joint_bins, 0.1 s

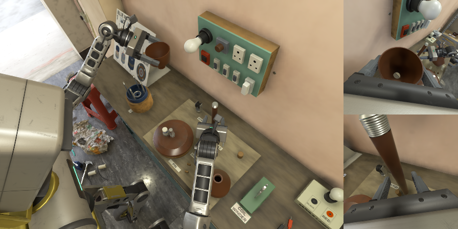R joints 41 12 -45 83 -144 45 1, 597 38 875, 64 59 -50, 68 -73 0, 57. L joints 41 50 -2 93 -92 80 -30, 543 318 1078, 61 -62 -50, -71 -70 0, 96. Torso joints 381. Base. Camera 298 -295 1624, 19 52 -83, 83 -54 -14

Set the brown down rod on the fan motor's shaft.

128 128 128 127 128 128 128 39 128 128 128 128 128 128 128 215 128 128 128 128
